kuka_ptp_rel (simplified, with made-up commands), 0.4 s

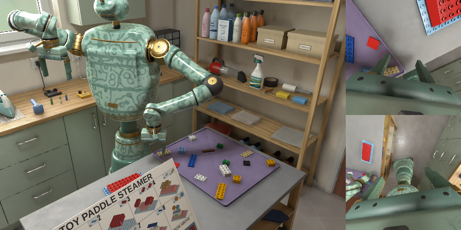R joints 126 25 -99 99 -96 111 -145, 403 -84 446, 0 0 -100, 0 -100 0, 110. L joints 45 68 -80 126 79 -86 103, 287 294 66, 0 0 -100, 27 -96 0, 70. Torso joints 448. Base. Camera 1313 773 838, -83 -31 -45, -35 94 -1

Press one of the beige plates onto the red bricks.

R: PTP_REL {A1 -0.03, A2 -0.02, A3 -0.05, A4 -0.11, A5 -0.01, A6 0.00, A7 -0.10}
L: PTP_REL {A1 -9.94, A2 7.55, A3 -2.26, A4 10.07, A5 -13.83, A6 5.27, A7 30.64}
